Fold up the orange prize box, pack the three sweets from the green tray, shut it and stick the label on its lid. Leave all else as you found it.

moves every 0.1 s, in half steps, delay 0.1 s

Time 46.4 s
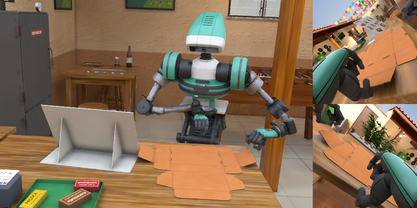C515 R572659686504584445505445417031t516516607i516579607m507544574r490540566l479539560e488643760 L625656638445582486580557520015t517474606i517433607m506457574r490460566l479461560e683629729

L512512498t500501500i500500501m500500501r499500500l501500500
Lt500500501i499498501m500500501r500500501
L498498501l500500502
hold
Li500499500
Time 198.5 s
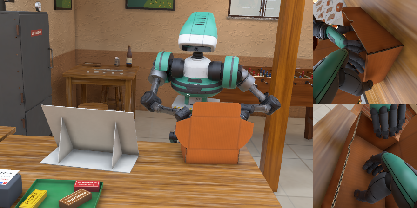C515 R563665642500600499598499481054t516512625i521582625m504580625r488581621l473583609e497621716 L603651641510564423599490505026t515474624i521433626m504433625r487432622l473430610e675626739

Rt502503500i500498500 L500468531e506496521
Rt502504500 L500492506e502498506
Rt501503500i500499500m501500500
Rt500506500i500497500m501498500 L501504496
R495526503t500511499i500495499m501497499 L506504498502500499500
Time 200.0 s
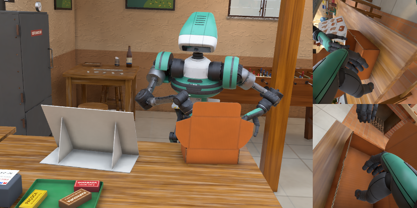C515 R561646647502600500598498479052t514513624i521580625m504580625r488581621l473583609e489618716 L625643656494584446598496483038t515479624i521427626m504426625r487426622l473424610e682616751

R495476512 L523498517511506501500
R490454523 L544500532521514501500
R487444528 L551500536523516502500
R490450525 L554502537525516502500
R494470516 L553506550530518502500
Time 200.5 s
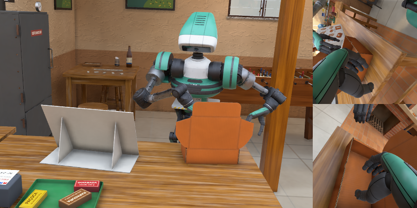C515 R559636651502600499598498479052t514513624i521580625m504580625r488581621l473583609e486617716 L634643663488590458596500473038t515479624i521427626m504426625r487426622l473424610e682615752

R497490505 L550508561532522504500
L544510571532522504500
L538514579533522501500
L532516587533522501500e504486522
L528518590534522503500e509470527
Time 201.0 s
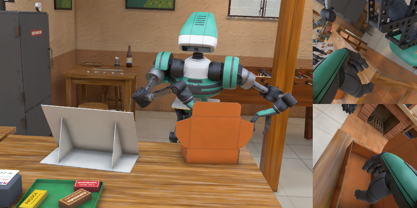C515 R558634653502600500598498479052t514513624i521580625m504580625r488581621l473583609e485616716 L645646683479597488589513457038t515479624i521427626m504426625r487426622l473424610e683613755

L526518590534522503500e511464526
L525516584532522504500e508472523
L515510554521514503500e503486512
L505504519
hold
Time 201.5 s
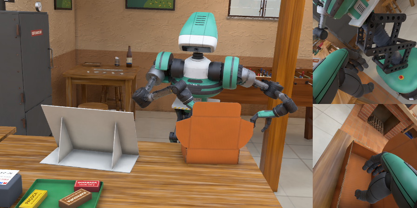C515 R558634653502600500598498479052t514513624i521580625m504580625r488581621l473583609e485616716 L650649702477596514581527448038t515479624i521427626m504426625r487426622l473424610e685607761

hold
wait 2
L499498502
L499498504
hold
L501500502
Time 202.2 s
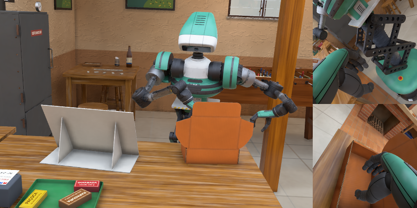C515 R558634653502600500598498479052t514513624i521580625m504580625r488581621l473583609e485616716 L650649703477596515581528448038t515479624i521427626m504426625r487426622l473424610e684607762

hold
hold
E496501
E479501
E450502
E416504
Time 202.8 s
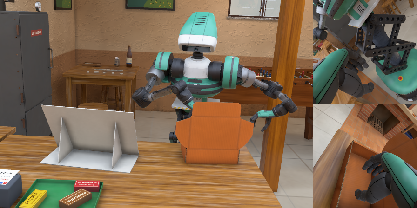C515 R558634653502600500598498479052t514513624i521580625m504580625r488581621l473583609e485616716 L650649703477596515581528448038t515479624i521427626m504426625r487426622l473424610e684607762

E386506
E366506
E359506
E366506
E386506
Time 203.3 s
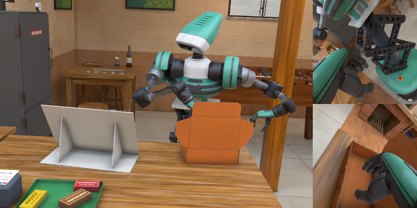C515 R558634653502600500598498479052t514513624i521580625m504580625r488581621l473583609e485616716 L650649703477596515581528448038t515479624i521427626m504426625r487426622l473424610e684607762

E417504
hold
hold
hold
hold
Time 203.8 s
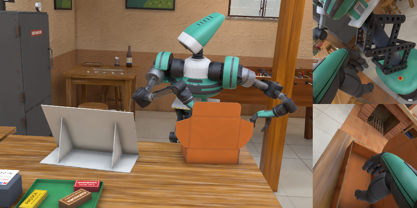C515 R558634653502600500598498479052t514513624i521580625m504580625r488581621l473583609e485616716 L650649703477596515581528448038t515479624i521427626m504426625r487426622l473424610e684607762

hold
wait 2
R500496500 L500498500
R500486500e506490502 L500488500e489518501
R500470500e511476505 L500472500e481526503
R501456502e512462508 L498458499498500499500e484504500
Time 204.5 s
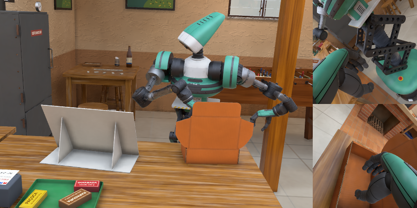C515 R558632652502600500598498479052t514513624i521580625m504580625r488581621l473583609e485615716 L650647703477596515581528448038t515479624i521427626m504426625r487426622l473424610e684609762

R499450504498500501500e512456508 L499450502e494478498
R499452502e512456508 L499452502e500466500
R500458500500500500500e512456507 L500458500e502464499
R500460500e512456507 L500460500e502462499
R500460500e510456509 L500458500e502460501
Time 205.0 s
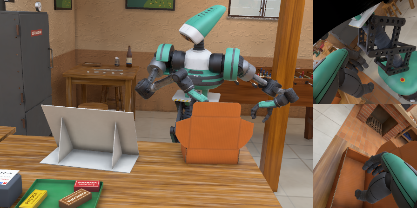C515 R558619653501600499598498479052t514513624i521580625m504580625r488581621l473583609e489603718 L650635703477596514581527447038t515479624i521427626m504426625r487426622l473424610e682604762

R500462500e511456507 L500460500e502458499
R498462499e511458507 L500460500e502460499
R500462500e512460507 L498460499e502462499
R500468500502500501500e513462507 L498466499e502460501
R500480500e512468509 L500478500e502464501
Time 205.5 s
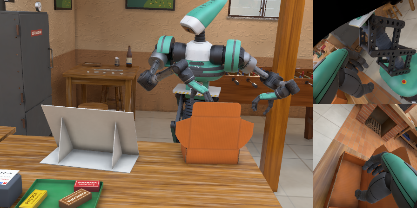C515 R558608653502600499598498479052t514513624i521580625m504580625r488581621l473583609e492592720 L650624703477596514581527447038t515479624i521427626m504426625r487426622l473424610e682593762

R500494500e509486506 L502492501502500501500
L500500500
hold
hold
hold
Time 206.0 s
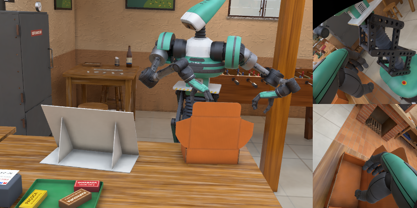C515 R558607653501600500598499479052t514513624i521580625m504580625r488581621l473583609e493588722 L650622703477596515581528448038t515479624i521427626m504426625r487426622l473424610e683588762

hold
B499498503
B498494509
B496490515
B495486520
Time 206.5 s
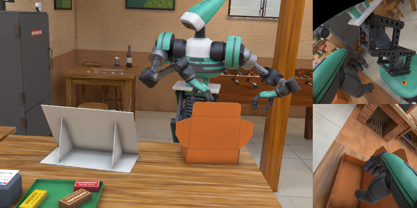C515 R560607653501600500598499481052t514513624i521580625m504580625r488581621l473583609e493588721 L651622705476596515581528449038t515479624i521427626m504426625r487426622l473424610e682588764

B494482525
B493479531
B491476536
B490472541
B489468547
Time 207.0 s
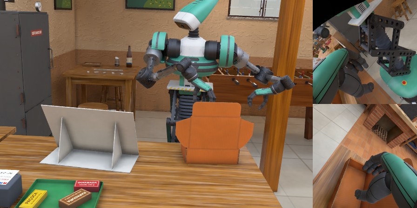C515 R563607660501600500600499492052t514513624i521580625m504580625r488581621l473583609e490588720 L648622722475596512587528459038t515479624i521427626m504426625r487426622l473424610e673588781

B488465552
R496498500 B488462555
B487459559
B486456563
B485454567
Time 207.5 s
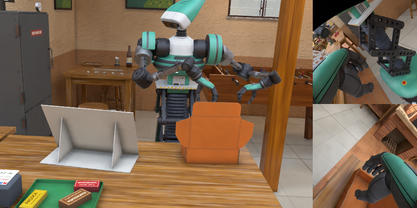C515 R568607672501600500599499513052t514513624i521580625m504580625r488581621l473583609e484588716 L638622750473596506593528478038t515479624i521427626m504426625r487426622l473424610e652588813

B485452570
B485450573
B484448575
B484447577
B483446579
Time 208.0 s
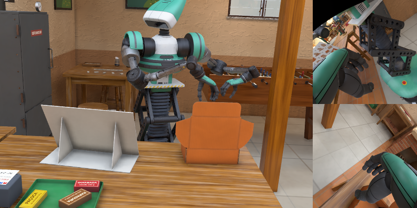C515 R570607689501600500592499539052t514513624i521580625m504580625r488581621l473583609e478588709 L616622784472596499596528504038t515479624i521427626m504426625r487426622l473424610e613588847

B483445580
B483444581
B483444581
R498500496502500499500 B483444581
B483444581
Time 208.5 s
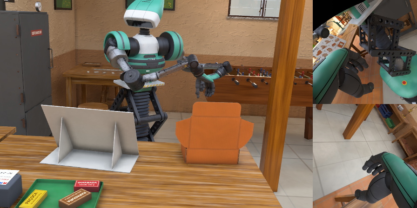C515 R567606709501600501576499565052t514513624i521580625m504580625r488581621l473583609e474588699 L583622813474596490590528533038t515479624i521427626m504426625r487426622l473424610e561588872

B483444581
B484445579
B484447577
B484449575
B484450573
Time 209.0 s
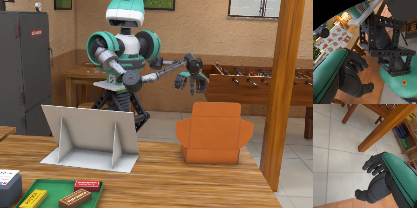C515 R559606726501600502553498585052t514513624i521580625m504580625r488581621l473583609e472588688 L542622829478596483576528558038t515479624i521427626m504426625r487426622l473424610e504588880

B485451571
R502500500 B485453568
B486456564
B487459560
B488462556
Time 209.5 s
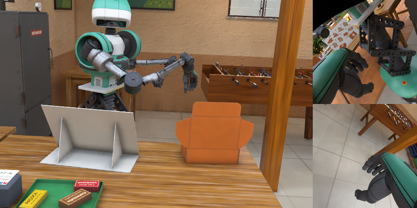C515 R548606738500600502529498596052t514513624i521580625m504580625r488581621l473583609e474588680 L505622834483596478559528576038t515479624i521427626m504426625r487426622l473424610e454588872

B488465552
B489468547
B490471542
B491474537
B492478532
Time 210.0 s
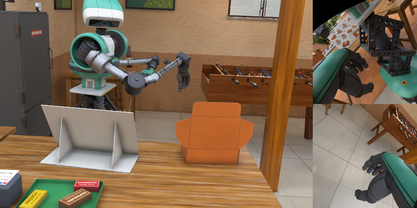C515 R539606744500600502511498599052t514513624i521580625m504580625r488581621l473583609e477588673 L479622831488596475544528585038t515479624i521427626m504426625r487426622l473424610e420588859

B494482527
B495486521
B496490516
B497494510
hold
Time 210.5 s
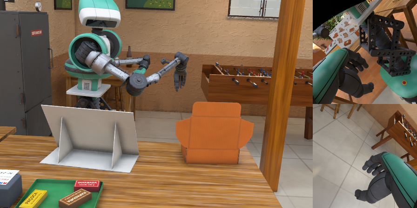C515 R534606747500600502503498600052t514513624i521580625m504580625r488581621l473583609e478588671 L467622828490596474537528589038t515479624i521427626m504426625r487426622l473424610e405588850

hold
hold
hold
hold
hold
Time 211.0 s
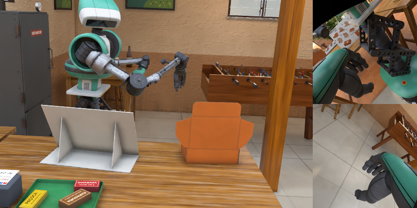C515 R534607747500600502502498600052t514513624i521580625m504580625r488581621l473583609e478588671 L467622828490596474536528589038t515479624i521427626m504426625r487426622l473424610e403588849

Re504492491
Re510474474
Re516458463
Re516452463
R498500499e514450467
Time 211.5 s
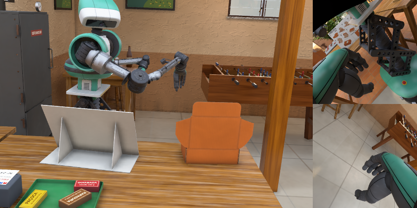C515 R534607747500600501502499600052t514513624i521580625m504580625r488581621l473583609e480583666 L467622828490596474536528589038t515479624i521427626m504426625r487426622l473424610e403588849

Re512448470
Re512446475
R500500500e510446478
Re506460487
hold
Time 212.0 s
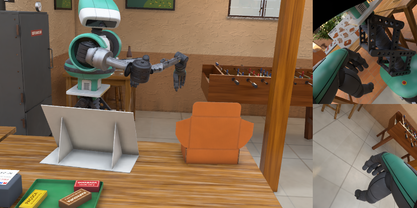C515 R534607747500600501503499600052t514513624i521580625m504580625r488581621l473583609e484568658 L467622828490596474536528589038t515479624i521427626m504426625r487426622l473424610e403589849

hold
hold
hold
R499496455500514500500
R498494412500530500500
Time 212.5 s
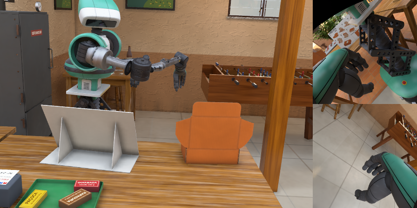C515 R534606747500600502504498600052t514513624i521580625m504580625r488581621l473583609e484566658 L467622828490596474536528589038t515479624i521427626m504426625r487426622l473424610e403588849

R498492393500538500500e457492404
R497490394499538502500t501498500i500502500m500502500r500502500l500502500e452486410
R498490397499536502500e448488419
R499492400500536500500i500501500e444488427
R498492399499538502500
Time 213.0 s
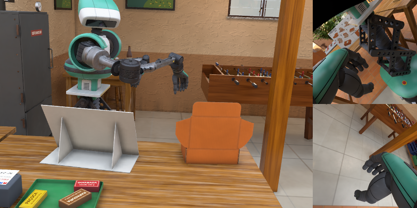C515 R534604718500600502538498593055t515512625i521582625m504582625r488582621l473585609e472565634 L467622828490596474536528589038t515479624i521427626m504426625r487426622l473424610e403588849

R498492397497538501500
R498492397497536501500
R498494397499536502500t500498500i500502500m500502500r500502500l500502500
R498494399499536502500
R498492399498536499500m500501500
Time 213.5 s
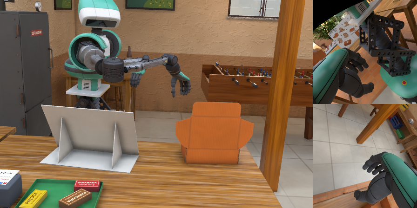C515 R533603690500600501568499574057t515511625i521583625m504583625r487583621l473586609e455561618 L467622828490596474536528589038t515479624i521427626m504426625r487426622l473424610e403588849

R493490399498536499500
R489490399496536498500
R485488402495536497500
R480488404495536497500t500498500i500502500m500502500r500502500l500502500
R474488406493536497500
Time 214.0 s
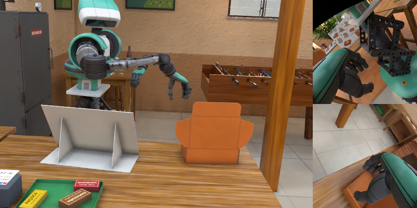C515 R530600663502600498589499546059t515510625i521584625m504584625r487584621l473587609e438557609 L467622828490596474536528589038t515479624i521427626m504426625r487426622l473424610e403588849

R472488407491536496500
R467486407489534495500
R465486408489534495500
R464488409490534493500
R465488408490534493500t500497500i500502500m500502500r500502500l499501500
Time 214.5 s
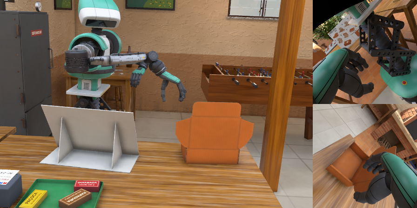C515 R522596636505599489599497515062t515508625i521585625m504585625r487586621l473589609e419552605 L467622828490596474536528589038t515479624i521427626m504426625r487426622l473424610e403588849

R464492405491534496500e444486502
R463500402491532496500t500498500i500502500m500502500r500502500l500501500e446492505
R464506400493528497500
R467510407495524497500
R479508441
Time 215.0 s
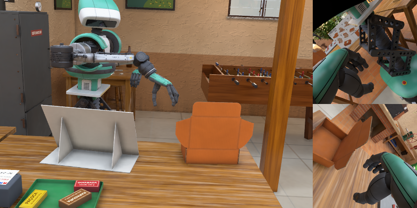C515 R512596609505598480599492485067t515506625i521588625m504588625r487588621l473590609e403547607 L467622828490596474536528589038t515479624i521427626m504426625r487426622l473424610e403588849

R493502481498504499500
hold
hold
hold
hold
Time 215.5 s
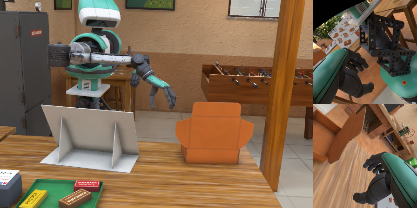C515 R510597605505598478598491482067t515506625i521588625m504588625r487588621l473590609e400546607 L467622828490596474536528589038t515479624i521427626m504426625r487426622l473424610e403588849

R487514458500506500500
R474528416500514500500
R466534399500516500500
R465532401500516500500
R463532402500516500500
